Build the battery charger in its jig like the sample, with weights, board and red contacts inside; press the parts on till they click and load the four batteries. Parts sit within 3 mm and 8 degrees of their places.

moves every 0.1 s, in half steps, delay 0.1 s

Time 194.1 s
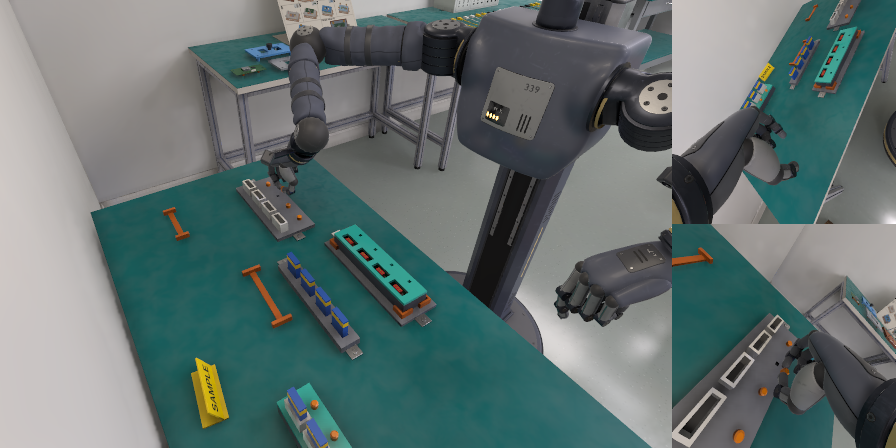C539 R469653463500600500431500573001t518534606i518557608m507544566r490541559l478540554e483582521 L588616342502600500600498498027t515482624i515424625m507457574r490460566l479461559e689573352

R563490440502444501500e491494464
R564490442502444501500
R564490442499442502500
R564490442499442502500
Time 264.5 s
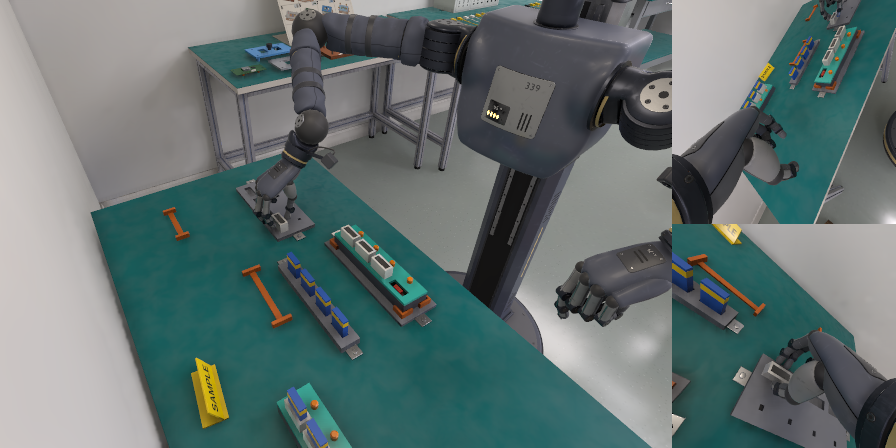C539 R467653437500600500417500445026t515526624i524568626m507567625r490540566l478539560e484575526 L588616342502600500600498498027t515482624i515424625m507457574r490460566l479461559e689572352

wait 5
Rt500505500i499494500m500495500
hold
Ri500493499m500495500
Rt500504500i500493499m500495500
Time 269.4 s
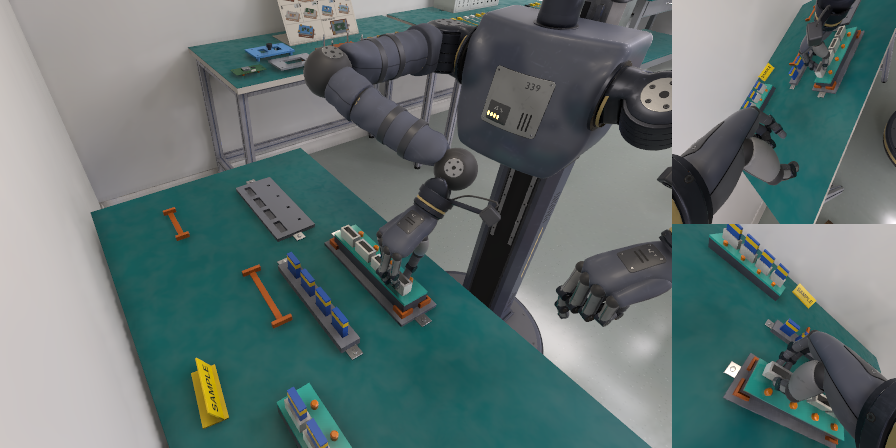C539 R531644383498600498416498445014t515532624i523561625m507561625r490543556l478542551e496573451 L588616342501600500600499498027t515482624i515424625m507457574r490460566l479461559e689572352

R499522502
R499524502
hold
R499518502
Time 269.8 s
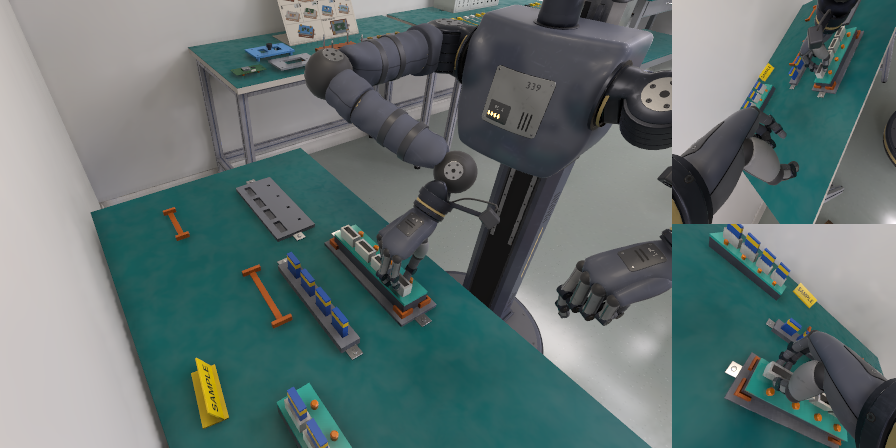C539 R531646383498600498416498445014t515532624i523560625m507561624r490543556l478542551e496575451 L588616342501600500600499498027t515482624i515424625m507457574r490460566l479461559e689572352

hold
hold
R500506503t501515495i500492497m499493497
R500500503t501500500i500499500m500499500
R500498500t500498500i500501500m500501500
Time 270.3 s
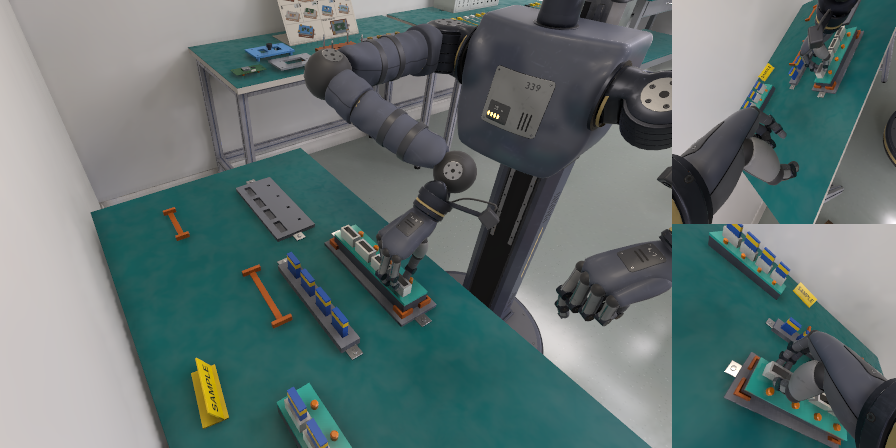C539 R531646383499600498416498445015t515531624i523561625m506561625r490543556l478542551e496575451 L588616342501600500600499498027t515482624i515424625m507457574r490460566l479461559e689572352

R502496501t500498500i499502500m500502500
R502480501t500497500i499504500m500504500e500482500
R498464499t500496500i500505500m500504500r500499502l500499501e500472503 Le500500500
R490468494t500497500r501497503l501497503
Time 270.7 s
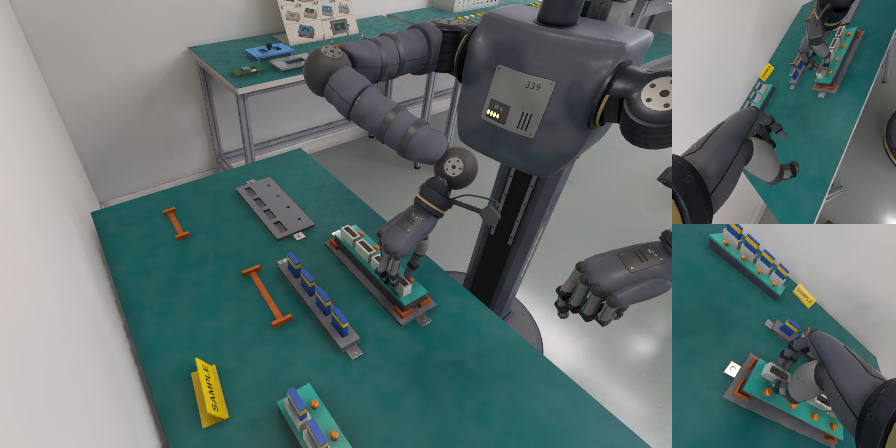C539 R531643383499600499416498445022t515528624i522564626m507565625r490543556l478542551e496573451 L588616342501600500600499498027t515482624i515424625m507457574r490460566l479461559e689572352

R476480485t500499500r500498506l500499504
R453484469r500499504l500499503
R435490456i501500500l500501504
R423500449501500498500r500500502l501499504e497502503
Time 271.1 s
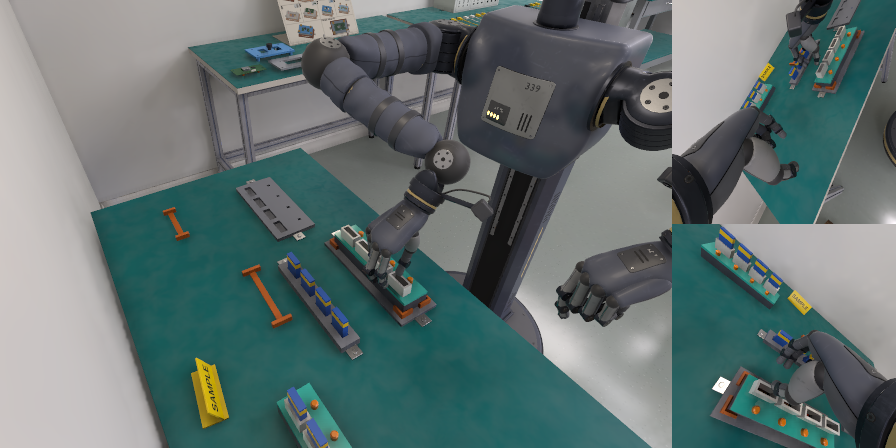C539 R523638378499600499416498445026t515526624i523567626m507567625r490540561l478540555e495570453 L588616342501600500600499498027t515482624i515424625m507457574r490460566l479461559e689573352

R420510446r500500502l501499504e500502500
R426514451r500500502
R438514459r500500502
R458516473500500500500r500500502
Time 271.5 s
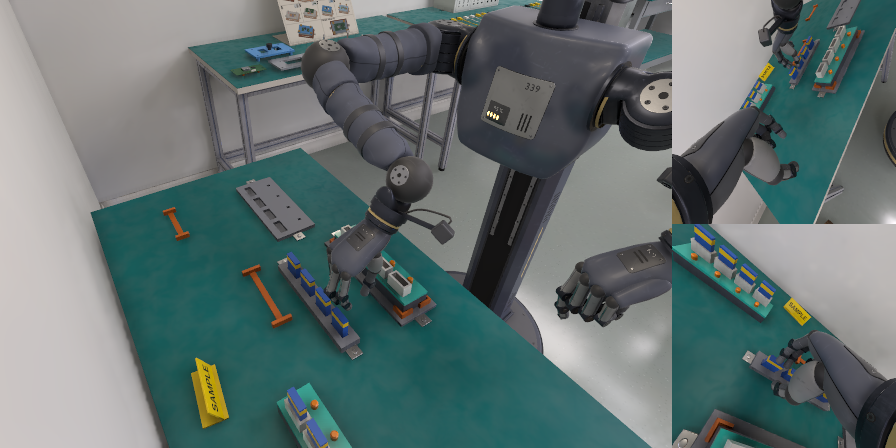C539 R507640367500600500416500445026t515526624i524567626m507567625r490540564l479539559e494571453 L588617342502600500600498498027t515482624i515424625m507457574r490460566l479461559e689573352

R476516485r500500502
R491508492
R497502497
hold
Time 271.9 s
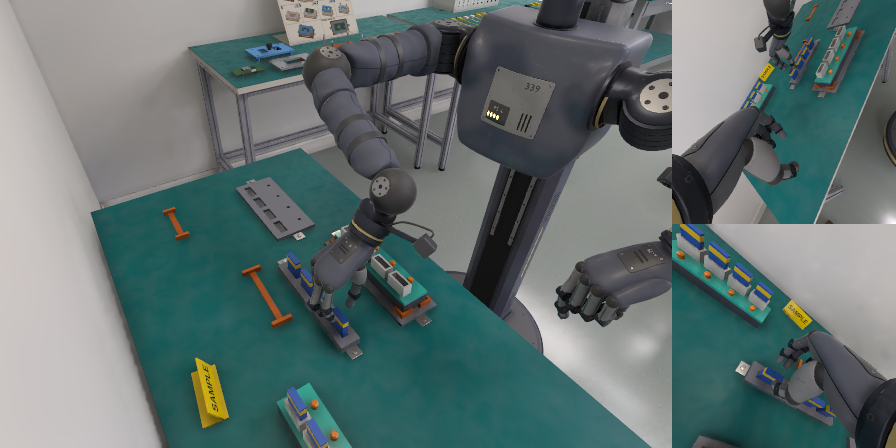C539 R502642364500600500416500445026t515526624i524567626m507567625r490540566l479539559e495574452 L588616342501600500600499498027t515482624i515424625m507457574r490460566l479461559e689573352

hold
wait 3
R502522501t500502500i500498500m500499500
R502542501t501512497i499493498m499495498r500500498l500500499
R501538498t500503500i500497500m500499500r500500501l501500500
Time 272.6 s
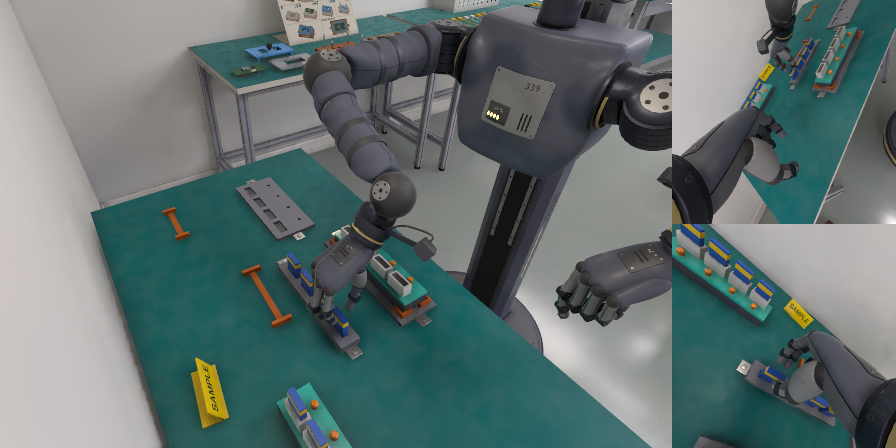C539 R502646364500600500416500445024t515527624i524566626m507566625r490540566l479539559e495575452 L588616342501600500600499498027t515482624i515424625m507457574r490460566l479461559e689573352

R498522499t501512497i499493498m500494498r500500499l500501499
R499510502t500497502i500501501m500500502r500500501l500500501
Rt501505499i500497499m500497499r500500499l500500499
R500500500t499494502i501503501m500502501r500500501l500500501
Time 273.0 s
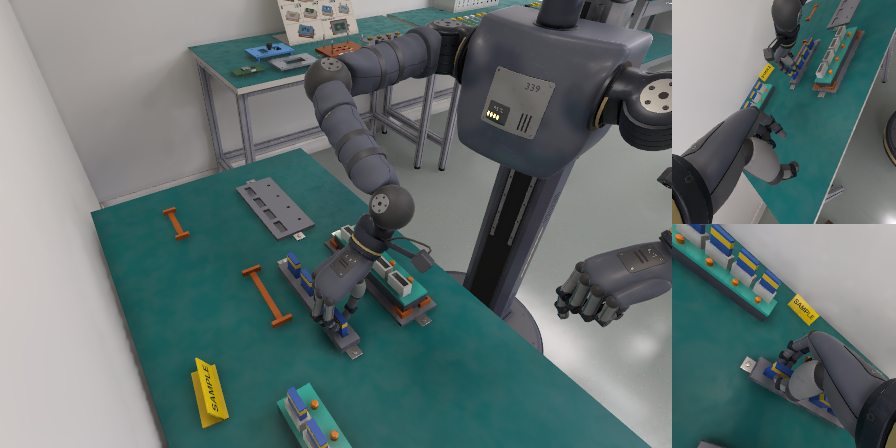C539 R502650364500600500416500445013t516534623i523562625m506562625r490540565l479539559e496579451 L588616342501600500600499498027t515482624i515424625m507457574r490460566l479461559e689573352

hold
Ri500503501
Rt500498500
hold
hold
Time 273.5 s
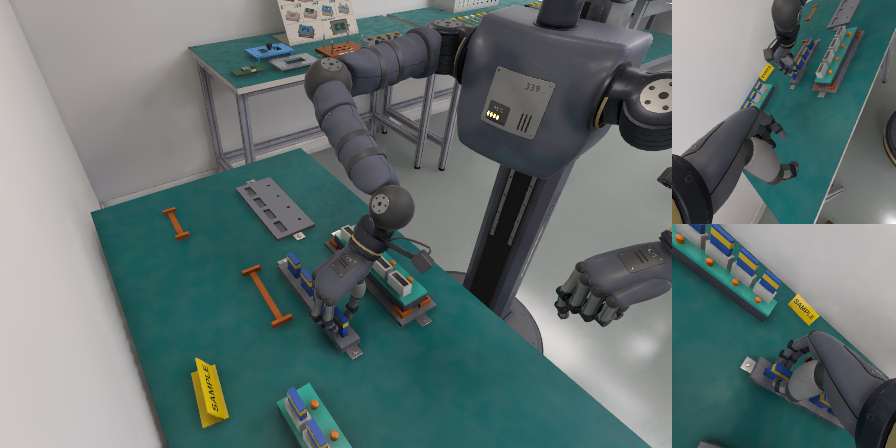C539 R502650364500600500416500445019t515530624i524564626m506564625r490540566l478539560e496579451 L588616342501600500600499498027t515482624i515424625m507457574r490460566l479461559e689573352

hold
Rt500504500i500495500m500496500
Rt500505500
Ri500494500m500495500
Rt500504500i500494500m500495500
Rt500504500i500494500m500495500
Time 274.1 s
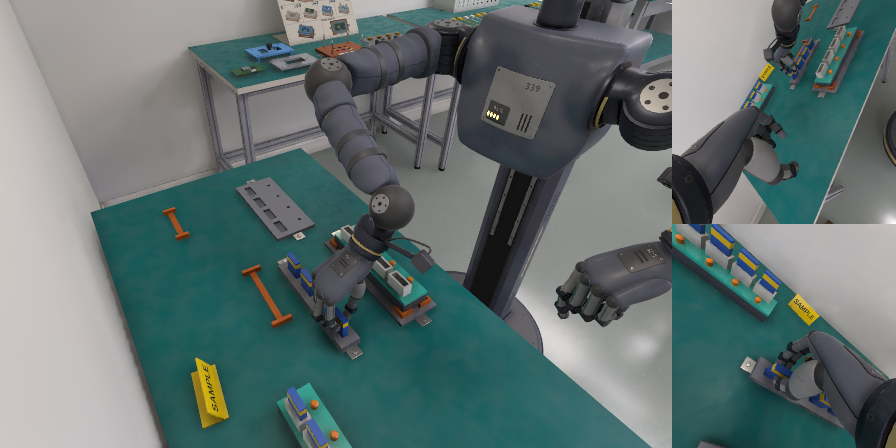C539 R502650364500600500416500445010t515534624i524559626m506560625r490540566l478539560e496579451 L588616342501600500600499498027t515482624i515424625m507457574r490460566l479461559e689573352

Rt500501500i500498499m500499500
Rt501510497i499495498m500497498r500500499l501500499
Rt502520492i498491496m499493496r500500497l501500497
R500498500t503526489i497487495m499489494
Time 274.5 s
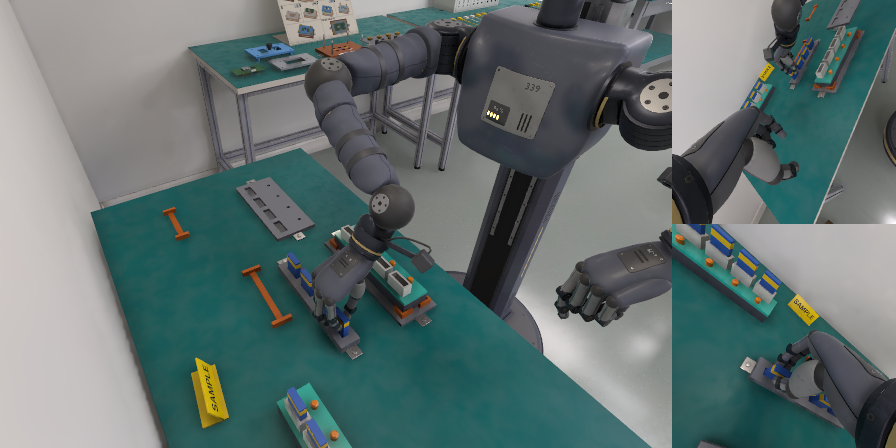C539 R502650364500600500416500445008t515534625i524556626m507557625r490540566l479539560e496579451 L588616342501600500600499498027t515482624i515424625m507457574r490460566l479461559e689573352

R500482500r500500497l501500497e499484502
R502466501i497486494m499488494r500500497l501500498e496474502
R511462509l500500498e496476505
R524464518r500500497l500500498e493478512
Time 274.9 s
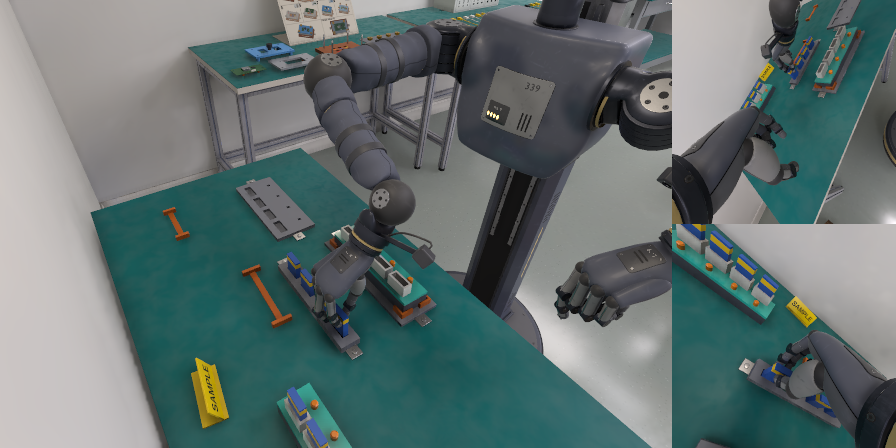C539 R502646364500600500416500445005t515536624i524556626m506557625r490540562l479539556e496576451 L588616342501600500600499498027t515482624i515424625m507457574r490460566l479461559e689572352

R545462530e494472510
R565464544499500502500r500501497l500501498e495474509
R577462551497500503500e498474506
R582464555e502474501
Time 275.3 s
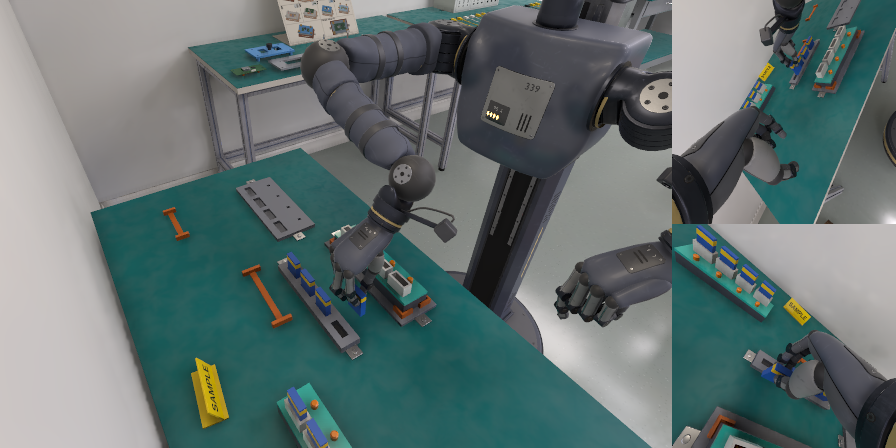C539 R511639370499600499416499445005t515536624i524556625m506557625r490540559l479540554e494570453 L588616342502600500600498498027t515482624i515424625m507457574r490460566l479461559e689573352

R574468551499500502500r500501498l500501498e505476497
R562476544e509480492
R544494529502500501500e509492489
R527510517r499501499l500501499e505508491
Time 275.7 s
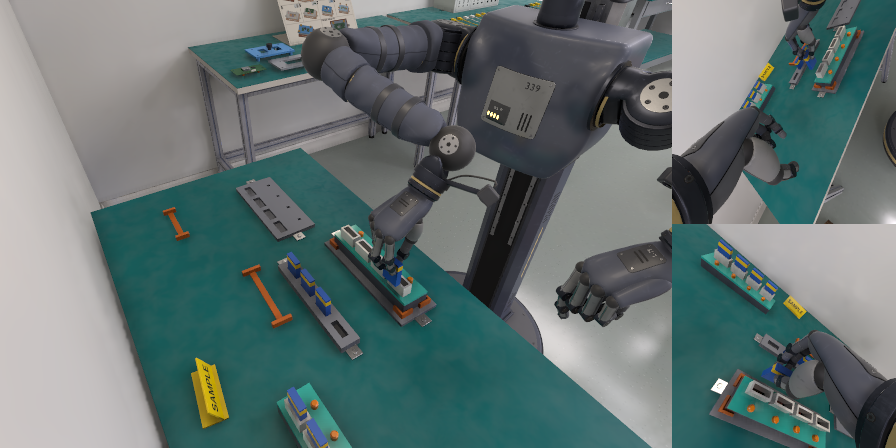C539 R527632381497600497416496445005t515536624i524556625m506557625r490541557l478541551e495565453 L588616342502600500600498498027t515482624i515424625m507457574r490460566l479461559e689573352

R512512507e502510494
hold
hold
R502500501
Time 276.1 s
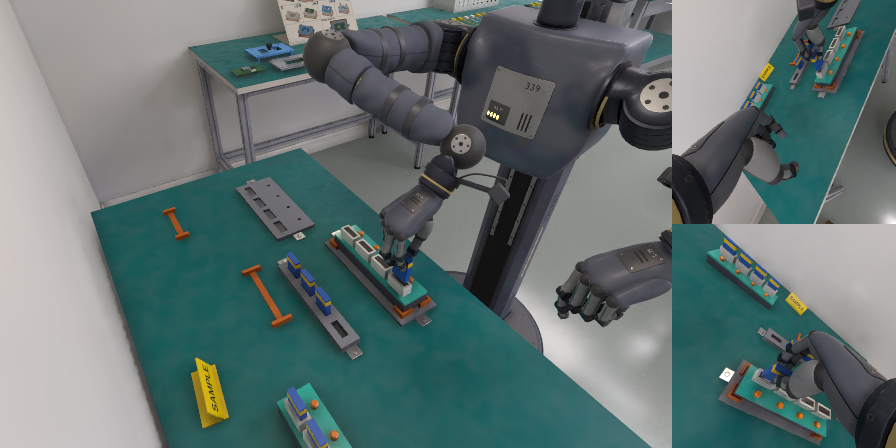C539 R531633384497600498416496445005t515536624i524556625m506557625r490542556l478542551e496566452 L588616342501600500600499498027t515482624i515424625m507457574r490460566l479461559e689572352

hold
hold
hold
R500500500499502502500
R500502500497508503500
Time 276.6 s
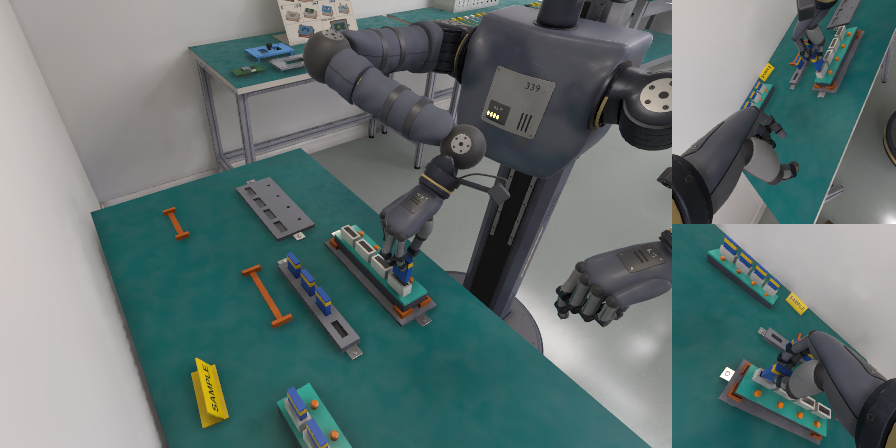C539 R531633384497600498416496445005t515536624i524556625m506557625r490542556l478542551e496566452 L588616342502600500600499498027t515482624i515424625m507457574r490460566l479461559e689572352

R500504500497508503500
R500506500
R500506500499502502500
R499508502
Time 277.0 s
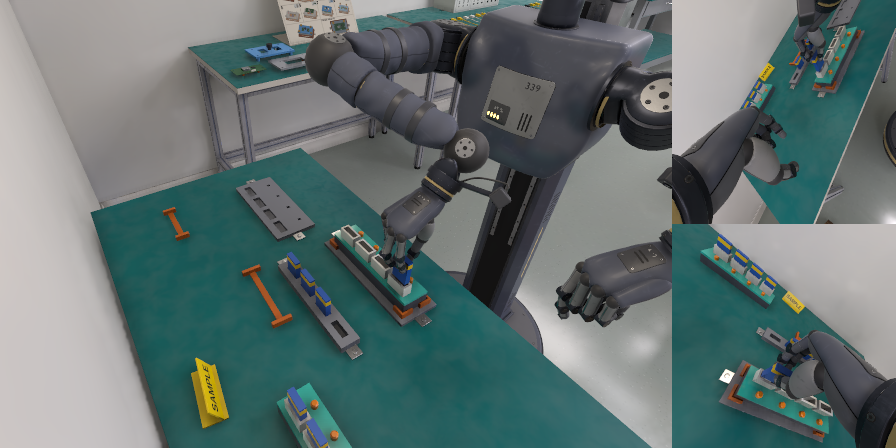C539 R531634384495600497414494449005t515536624i524556625m506557625r490542556l478542551e497567450 L588616342501600500600499498027t515482624i515424625m507457574r490460566l479461559e689572352

R499508502
R500508500
R500510500
R502510501
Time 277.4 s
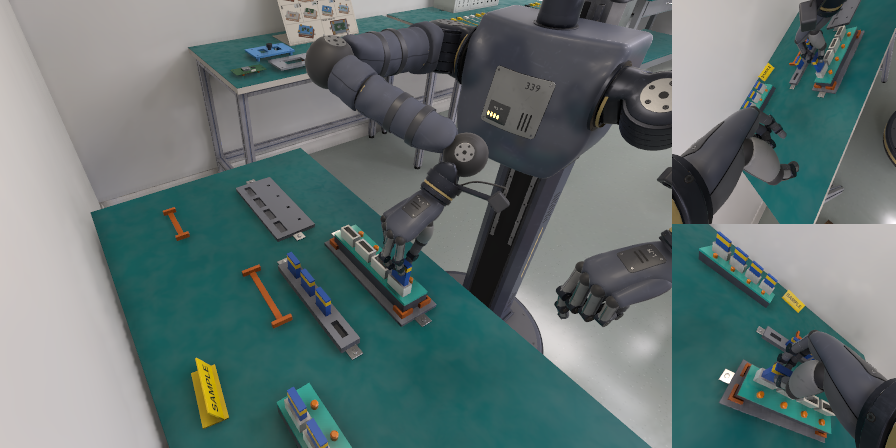C539 R531636384495600497414494449005t515536624i524556625m506557625r490542556l478542551e497568450 L588616342501600500600499498027t515482624i515424625m507457574r490460566l479461559e689572352

R500510500
R500512500
R500512500
R500510500
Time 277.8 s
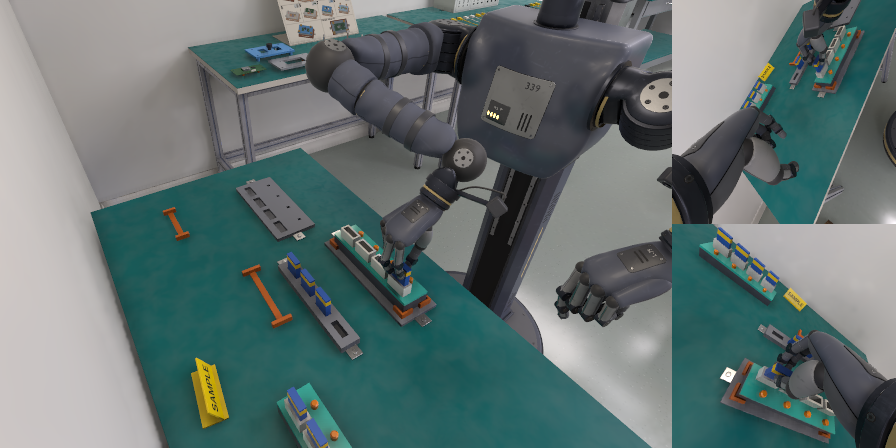C539 R531639384495600497414494449005t515536624i524556625m506557625r490542556l478542551e497570450 L588616342501600500600499498027t515482624i515424625m507457574r490460566l479461559e689572352

R500510500
R500510500
R499508502
hold
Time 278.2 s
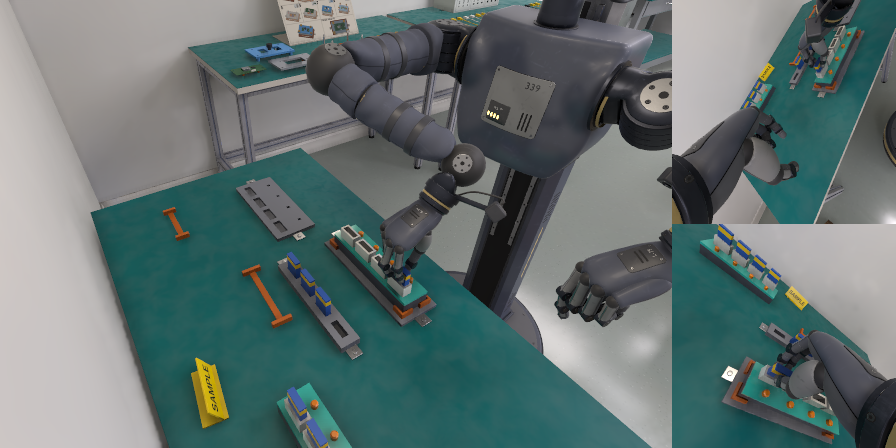C539 R531641383495600497414494449005t515536624i524556625m506557625r490542556l478542551e497572449 L588616342501600500600499498027t515482624i515424625m507457574r490460566l479461559e689572352

hold
Rt505524490i496485494r500501500
hold
Rt502513496i498493497m500494497
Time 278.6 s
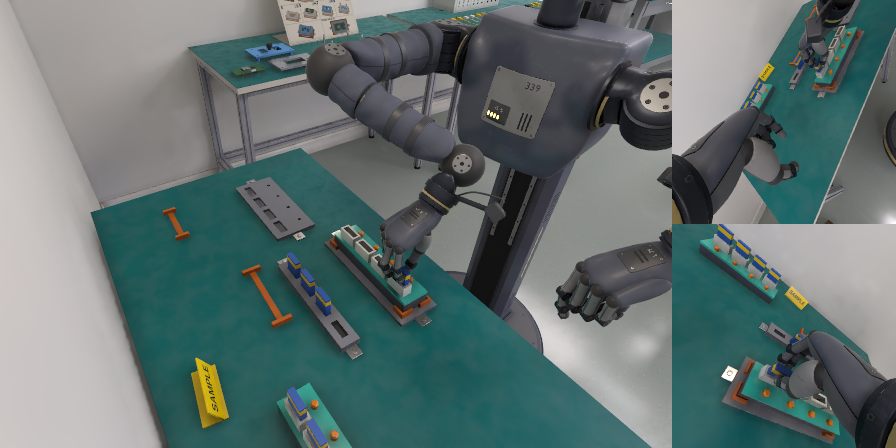C539 R531641384495600496414494449005t515536624i524556626m506557625r490543556l478542551e497572450 L588616342501600500600499498027t515482624i515424625m507457574r490460566l479461559e689572352

R500500500t499500500i501500500m500500501r500499500
R500498500t500499500i501501500m500502500
Rt500498500i501502500m500503500
R500484500t500497499i500504499m500504499e497484503
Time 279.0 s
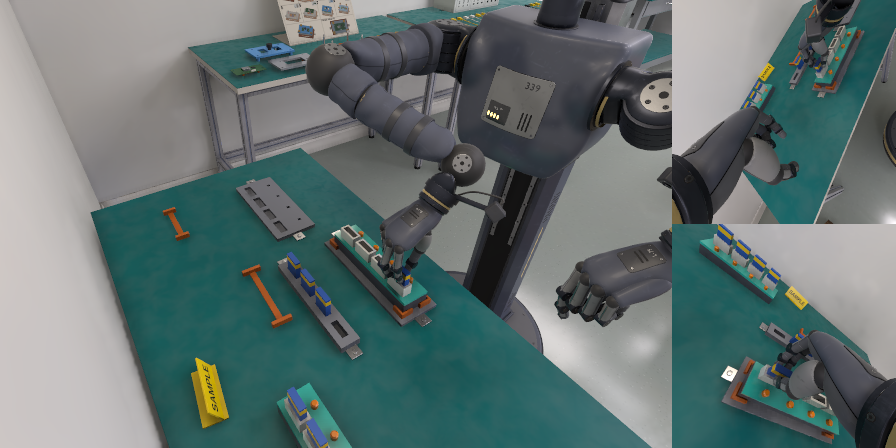C539 R531641384495600497414494449009t514534624i524558626m506559625r490542556l478542551e497572449 L588616342501600500600499498027t515482624i515424625m507457574r490460566l479461559e689572352

R500454500t500495500i500507500m500505500r500499502l500499501e496468507
R493444499t500496500i500505500m500503500r500499506l501497503e497464510
R481462497501500498500l500499504
R456480490503498497500t501500500i499500500l501498504
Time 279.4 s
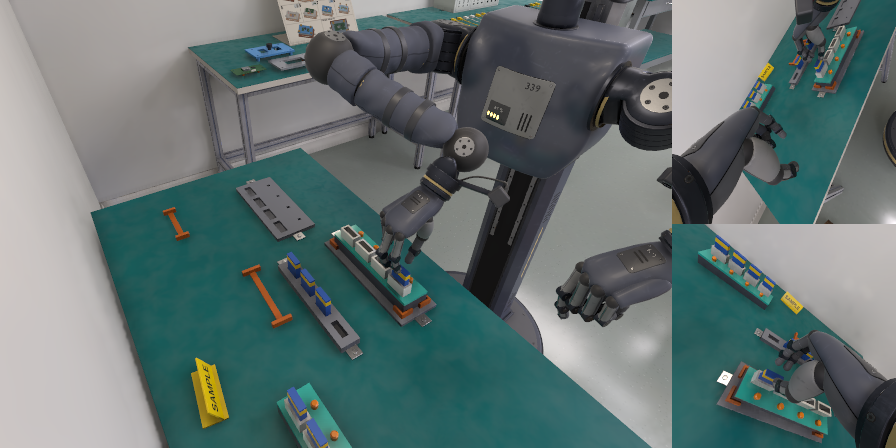C539 R530632383495600497414494449019t514530624i524564626m506564625r490541560l478540553e496567451 L588616342501600500600499498027t515482624i515424625m507457574r490460566l479461559e689573352

R428488484503496497500r500500502l501499505
R407498480501496496500r500500502
R397518480501496496500r500500502l500501503e475512539
R402532481503496497500r500500502l500500502e480514533
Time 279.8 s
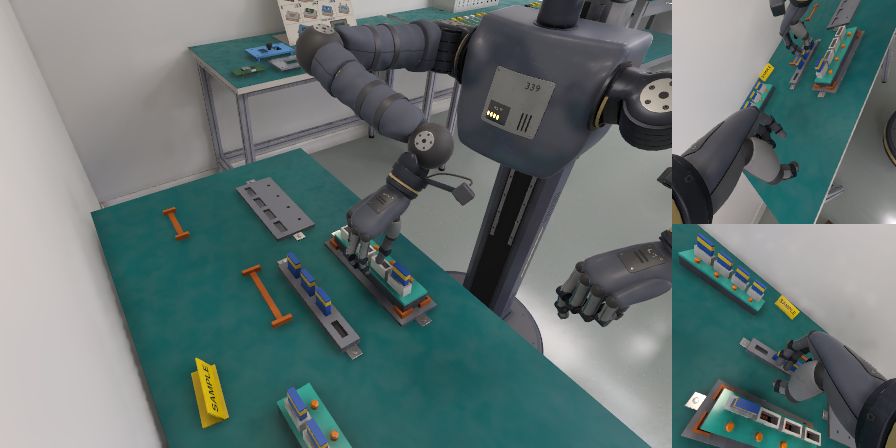C539 R513631380498600498415497447018t515530624i524564626m506564625r490541563l479539558e492566458 L588616342501600500600499498027t515482624i515424625m507457574r490460566l479461559e689572352

R413536482503496497500r500500502e486520523
R433536486e491522514
R455534491
R478542495500500500500
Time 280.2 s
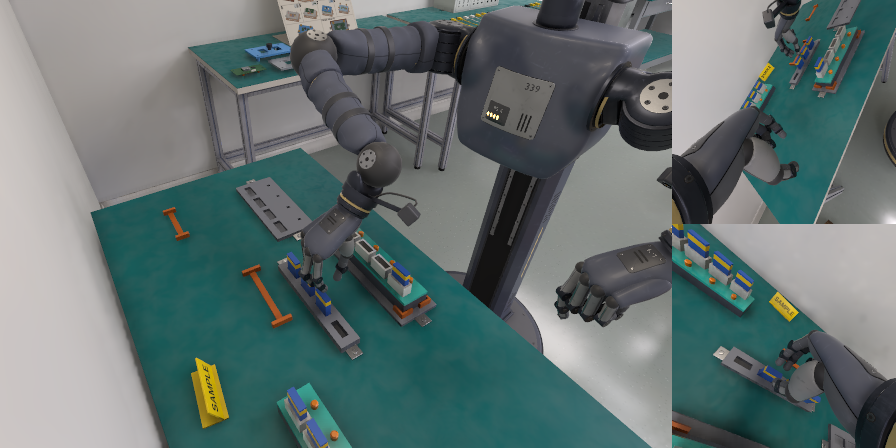C539 R496639376500600500416500445018t515530624i523563626m506564625r490541565l479539560e488569463 L588616342501600500600499498027t515482624i515424625m507457574r490460566l479461559e689573352

R493552499
R500548500
R500532500
R500516500
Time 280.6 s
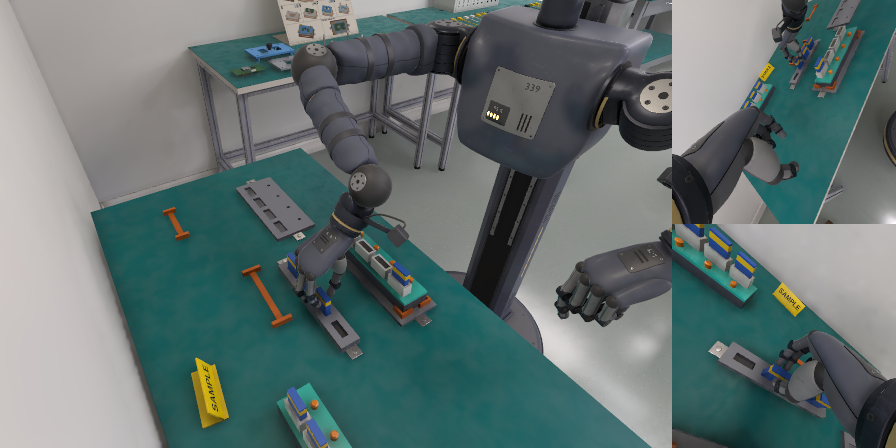C539 R494649376500600500416500445018t515530624i523563626m506564625r490541565l479539560e489576462 L588616342501600500600499498027t515482624i515424625m507457574r490460566l479461559e689573352

hold
R502500501
hold
hold
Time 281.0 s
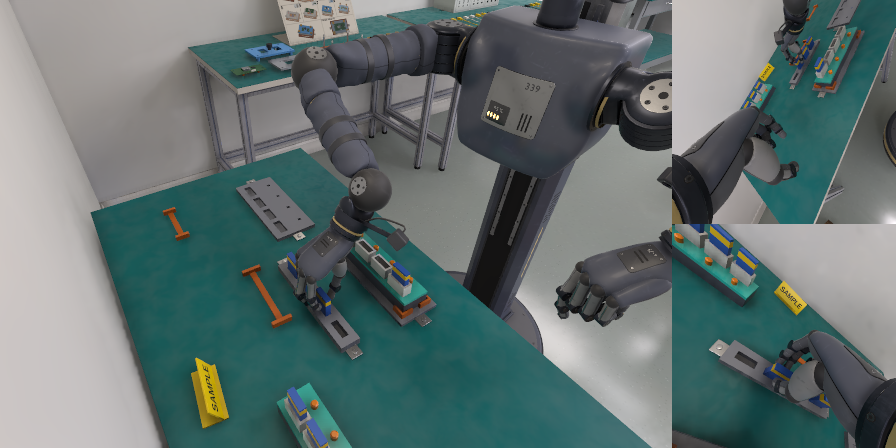C539 R494650376500600500416500445018t515530624i523563626m506564625r490541565l479539560e489577462 L588616342501600500600499498027t515482624i515424625m507457574r490460566l479461559e689573352

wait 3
R500500500t500504500i500494500m500496500
hold
Rt500504500i500494499m500495500
Rt500504500i500494499m500495500
Ri500495500m500495500
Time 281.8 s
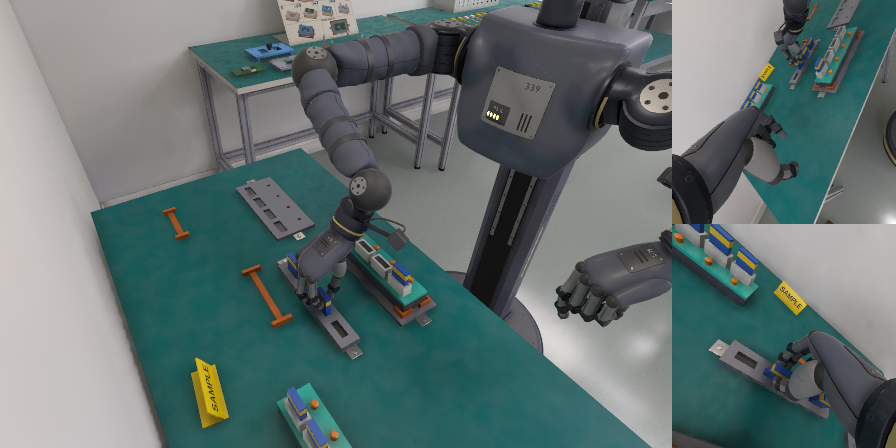C539 R494650376500600500416500445010t515533624i524558626m506559625r490541565l479539560e489577462 L588616342501600500600499498027t515482624i515424625m507457574r490460566l479461559e689573352

Rt500500499i499500500m501500500
Rt501510497i499497498m500497498l500500499
Rt502520493i498492496m500493496r500500497l501500497
Rt503525490i498488495m499489494
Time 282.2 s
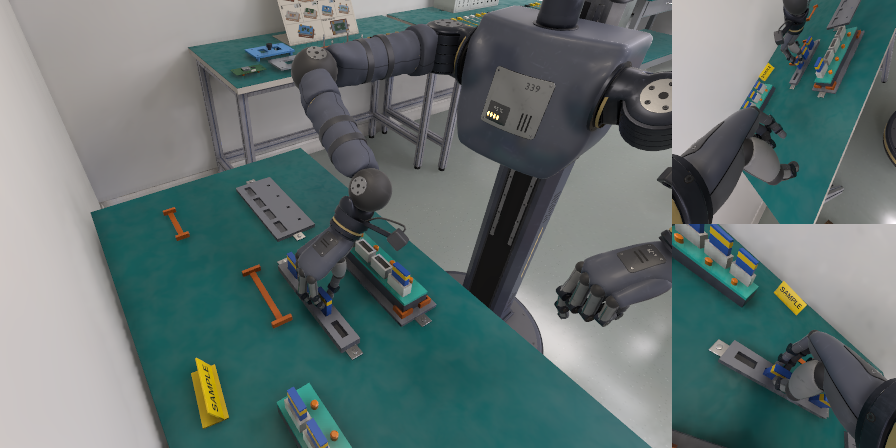C539 R494650376500600500416500445008t515534624i523557625m506557625r490541565l479539559e489577462 L588616342501600500600499498027t515482624i515424625m507457574r490460566l479461559e689573352

Rr500500497l501501497
R500490500i498487495m499488494r500500497l501501497
R500474500
R505462504i497487495r500500497l500500498e498472506
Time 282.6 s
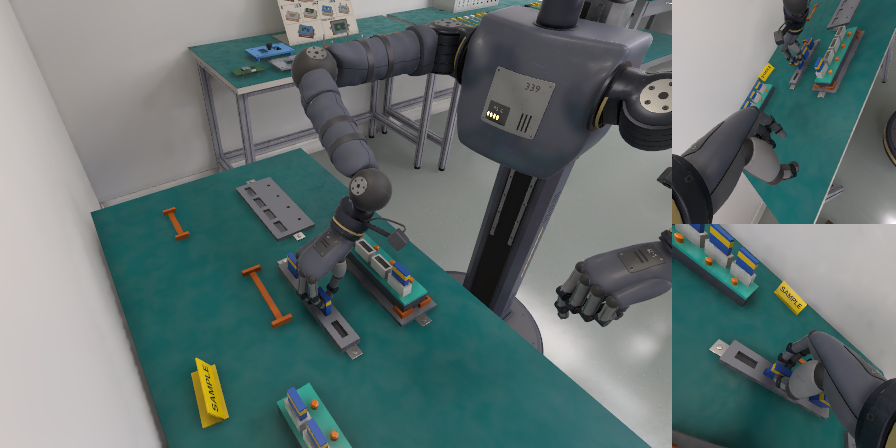C539 R494649376500600500416500445005t515536624i524556625m506557625r490541562l479540556e489577462 L588616342502600500600498498027t515482624i515424625m507457574r490460566l479461559e689573352

R517460511r500501497l500500498
R535462524
R557464537499500502500
R572464547r500501498l500501499e498472509
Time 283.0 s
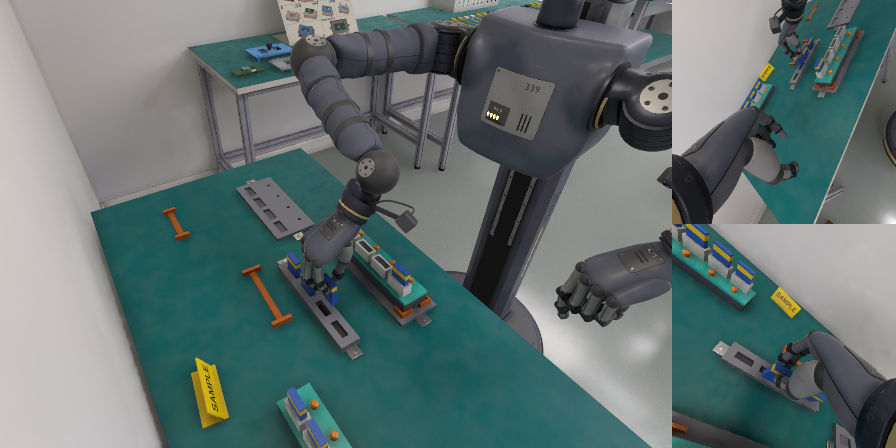C539 R498641378500600500416500445005t515536624i523556625m507557625r490541558l479540553e488571464 L588616342501600500600499498027t515482624i515424625m507457574r490460566l479461559e689573352

R580464554499500502500
R579466552499500502500
R569470545500500503500r499501499l500501499
R553484534500500503500e507486488
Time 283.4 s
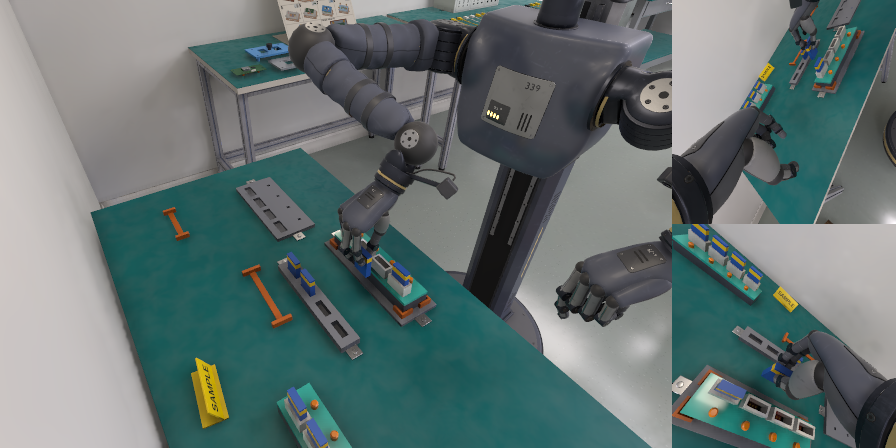C539 R515634389498600498416497445005t515536624i523556625m507557625r490542557l479541552e488566466 L588616342501600500600499498027t515482624i515424625m507457574r490460566l479461559e689572352

R536506522e503496490
R520514514
hold
hold
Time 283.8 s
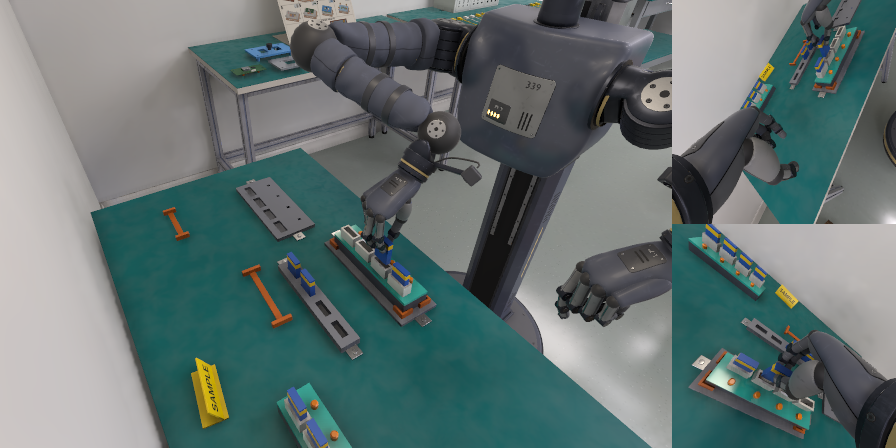C539 R523633395497600498416496445005t515536624i523556625m507557625r490543556l478542551e489565464 L588616342501600500600499498027t515482624i515424625m507457574r490460566l479461559e689572352

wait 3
R500500500
hold
hold
R500500500498500499500
R500502500497502497500
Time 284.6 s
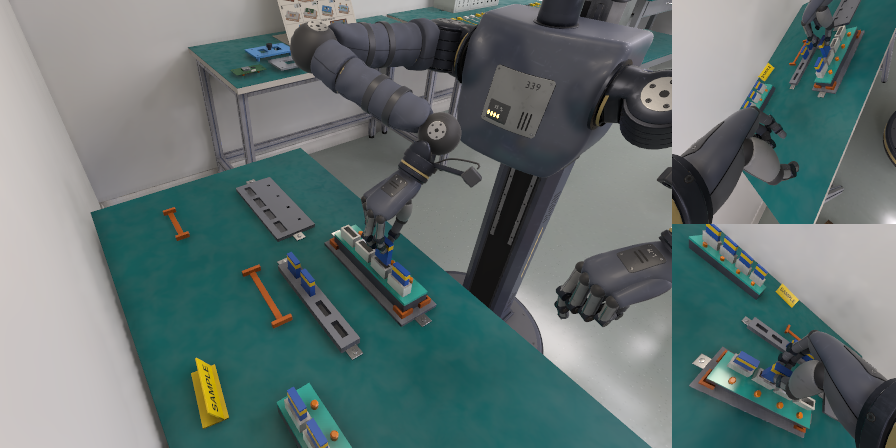C539 R523633395497600498416496445005t515536624i523556625m507557625r490543556l478542551e489566463 L588616342501600500600499498027t515482624i515424625m507457574r490460566l479461559e689572352

R499504502
R499506502
R500508500
R500508500
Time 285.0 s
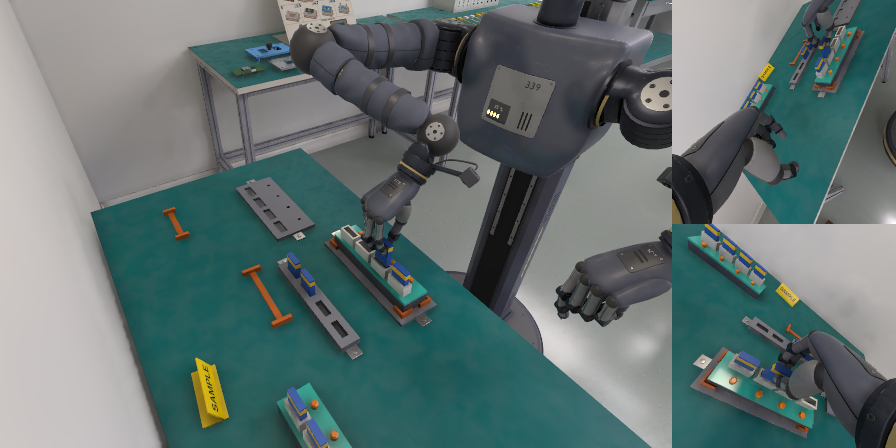C539 R523634395498600497416497446005t515536624i523556625m507557625r490543556l478542551e488567464 L588616342501600500600499498027t515482624i515424625m507457574r490460566l479461559e689572352

R500508500
R499508502
R500510500
R500510500
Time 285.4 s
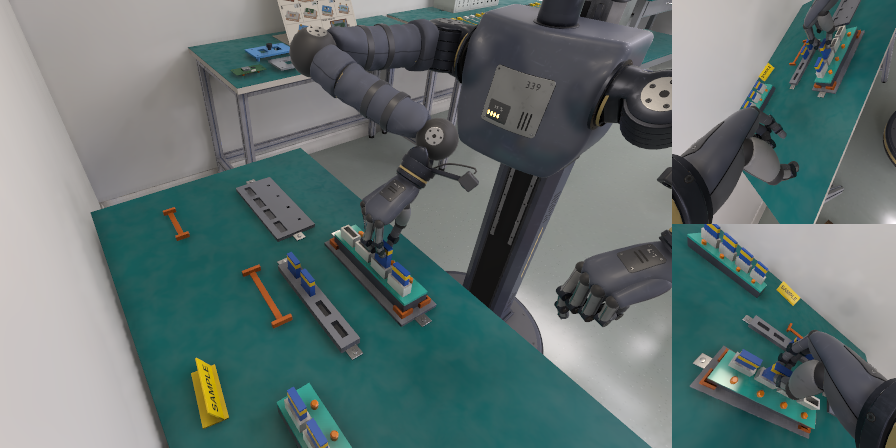C539 R523636395498600497416496446005t515536624i523556625m507557625r490543556l478542551e488568464 L588616342501600500600499498027t515482624i515424625m507457574r490460566l479461559e689572352

R500510500
R502512501
R502512501
R500510500
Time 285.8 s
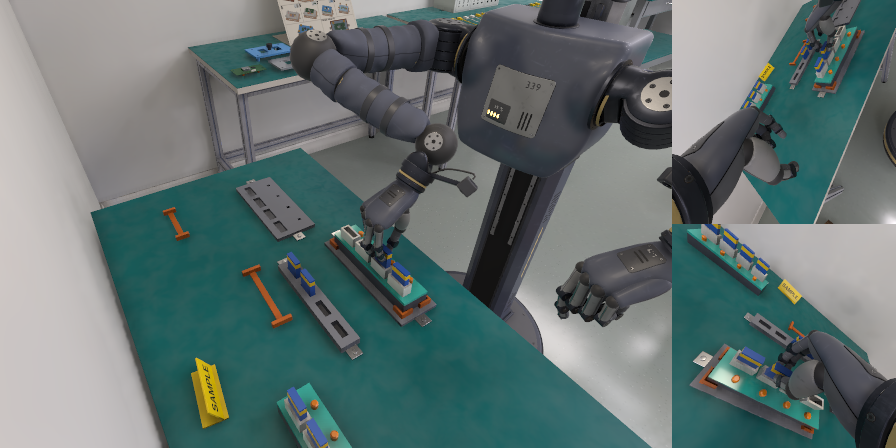C539 R523639395498600497416497446005t515536624i523557625m507557625r490543556l478542551e488570463 L588616342501600500600499498027t515482624i515424625m507457574r490460566l479461559e689572352

R500510500
R500510500
R500508500
hold
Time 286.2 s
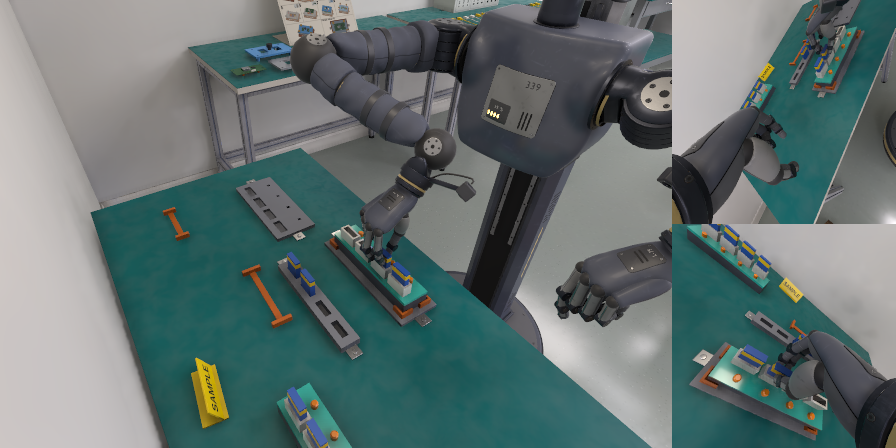C539 R523641395498600497416496446005t515536624i523556625m507557625r490543556l478542551e488571463 L588616342501600500600499498027t515482624i515424625m507457574r490460566l479461559e689572352

hold
R500500500t501511497i499493498m499494498
R500498500t499500500i500499500m500499500
Rt500499500i500501500m500501500
